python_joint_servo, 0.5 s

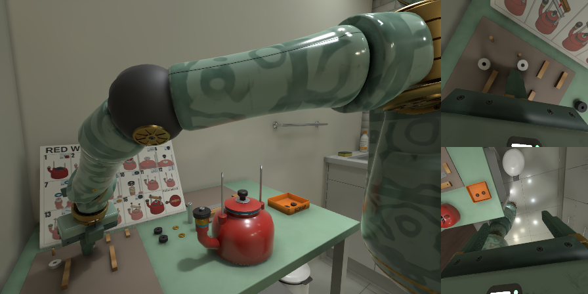R joints 163 52 -138 111 -87 107 -172, 381 -297 410, 3 0 -100, -1 -100 -1, 110. L joints 80 63 -113 56 -88 36 1, 531 602 24, 42 12 -90, 29 -96 1, 0. Torso joints 394. Base. Camera -42 570 345, 83 -54 -13, -54 -84 0
right.servo_j([2.844, 0.900, -2.403, 1.935, -1.517, 1.875, -2.998])
right.gripper.move(0.110)
left.servo_j([1.401, 1.098, -1.974, 0.982, -1.538, 0.634, 0.017])
left.gripper.move(0.000)
torso.move(0.394)
base.move(0.000, 0.000, 0.000)

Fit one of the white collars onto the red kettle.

right.servo_j([2.845, 0.900, -2.404, 1.935, -1.517, 1.875, -2.999])
left.servo_j([1.451, 1.121, -1.991, 1.027, -1.591, 0.663, 0.070])
left.gripper.move(0.034)
